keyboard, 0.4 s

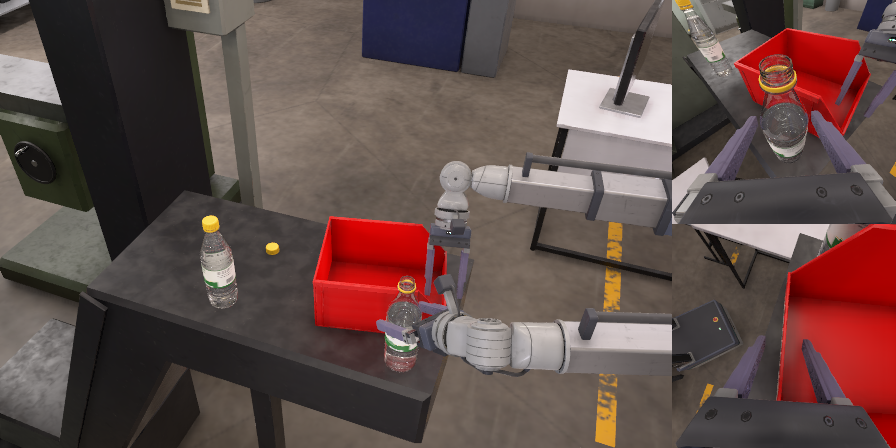R 223 892 889, -7 88 -47, -99 0 15, 54. L 122 812 744, -42 54 73, 87 0 50, 80. Camera 936, 0 63 78, 100 0 0

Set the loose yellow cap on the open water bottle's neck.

R> a2 r24 k10 j2 L> d10 r12 s15 i3 j2
